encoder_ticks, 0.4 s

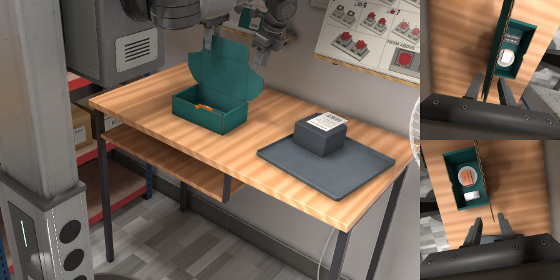R joints 98 18 -119 79 -50 17 -115, 613 -124 1017, 4 26 -96, 100 2 5, 35. L joints 101 -2 -125 65 -61 25 -109, 614 70 1033, -1 0 -100, -100 -2 1, 35. Torso joints 860. Base. Camera -614 -887 1584, 68 52 -51, 63 -77 5
3163,2250,689,2950,1483,2239,735,35,3200,2029,622,2792,1351,2330,810,35,860,0,0,2048

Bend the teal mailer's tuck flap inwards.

3162,2249,688,2948,1484,2241,734,35,3187,2032,621,2799,1363,2307,814,0,860,0,0,2048
